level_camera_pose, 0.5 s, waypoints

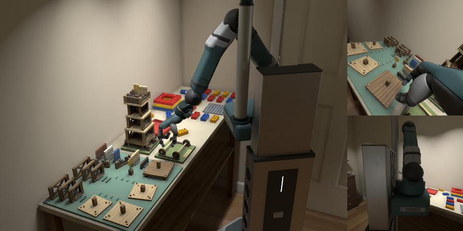R -53 808 1369, -2 96 -29, -99 3 16, 13, tips 15 27 124, 16 67 125, 6 43 74. Base. Camera 931, -1 44 90, 100 3 0
R487702592498596471401503516013t500500500i500500500m500500500 B500500500

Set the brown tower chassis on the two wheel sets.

R487702593498596471401503516013 B523501542
